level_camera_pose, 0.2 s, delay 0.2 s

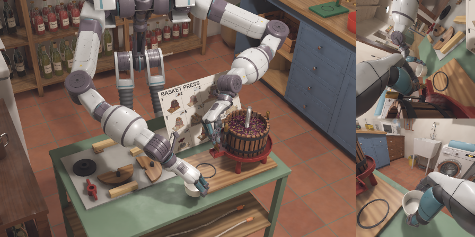R 110 1378 1303, 28 92 28, 72 0 -69, 80, tips 22 7 153, 30 108 155, 6 107 154. L 199 1279 1467, 21 86 -46, 76 15 63, 0, tips 23 -50 153, 26 -67 154, 8 -56 79. Base. Camera 1449, 2 62 78, 100 -3 0
R528845576528592528572500431080t500500500i500500500m500500500 L550820617521586454576515563000t500500500i500500500m500500500 B500500500

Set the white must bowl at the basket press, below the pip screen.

R527844576528592528572500431065t501515500i500491500m500495500 L550820617520587455576515563000t503486495i502514495m500501501
